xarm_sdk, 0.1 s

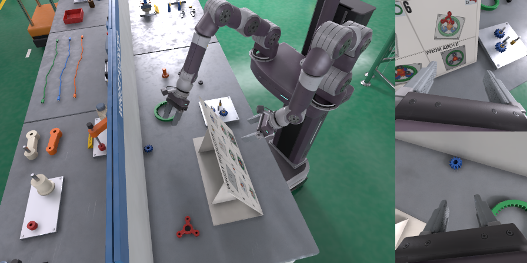R 601 -164 89, 57 12 -81, 20 -98 0, 52. L 357 93 112, 44 -55 -71, -78 -63 1, 94. Base. Camera 873 603 974, -30 -56 -77, -85 52 -4
right.set_servo_cartesian([601.1, -163.7, 89.3, -179.7, -35.7, 11.3])
right.set_gripper_position(472)
left.set_servo_cartesian([356.6, 92.9, 111.7, 179.4, -44.9, -50.9])
left.set_gripper_position(850)
base.move(0.0, 0.0, 0.0)

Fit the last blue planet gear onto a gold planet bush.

right.set_servo_cartesian([653.7, -149.5, 82.4, -180.3, -35.7, 4.6])
left.set_servo_cartesian([356.6, 92.8, 111.6, 179.4, -44.9, -50.9])
base.move(0.0, 0.1, 0.0)
